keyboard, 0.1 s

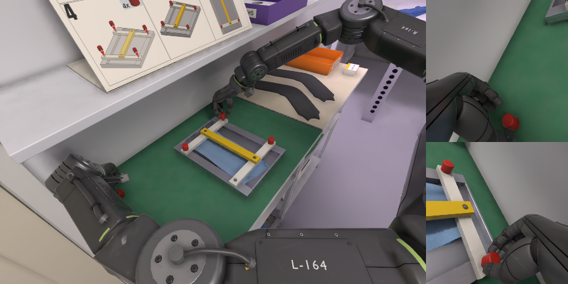R 10 461 628, 0 100 0, -99 0 15, 12, tips 13 26 105, 18 52 106, 3 51 107, -11 44 102, -23 46 92. L -294 485 340, 0 100 0, 29 0 -96, 36, tips 13 -15 104, 18 -63 106, 3 -64 106, -11 -64 102, -23 -65 91. Base. Camera 522, -4 69 72, 100 6 0

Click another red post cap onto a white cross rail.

R> f3 x12 index 0 -1 -1 L> x1
